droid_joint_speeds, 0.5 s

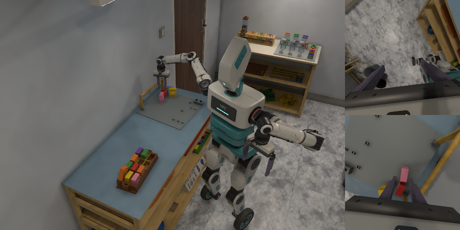R joints 62 121 -95 60 -61 73 -104, 25 -787 142, 0 0 -100, 62 -79 0, 44. L joints 156 75 -122 108 -64 115 -146, 330 399 377, 0 0 -100, 0 -100 0, 128. Torso joints 391. Base. Camera 1268 933 1481, -49 -62 -61, -78 63 -2

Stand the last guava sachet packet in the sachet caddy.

[0.05, -0.07, -0.11, -0.04, 0.02, -0.07, -0.01, 0.66, 0.00, 0.00, 0.00, 0.00, 0.00, 0.00, 0.00, 0.00, 0.000, 0.000, 0.000, 0.000]
